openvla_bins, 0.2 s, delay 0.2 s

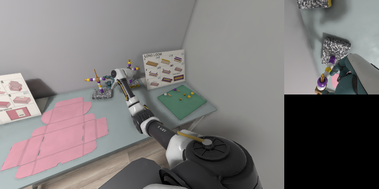R -282 -109 746, -95 -23 23, 0 71 70, 23, tips 15 21 124, 15 73 125, 6 43 73, -10 40 63, -22 40 57. Base. Head -35 41. Camera 628, 4 -71 -70

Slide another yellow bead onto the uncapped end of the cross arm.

165 130 134 126 142 115 60 128 128 128 128 128 128 128 128 128 128 128 129 128 128 129 128 128 128 128 128
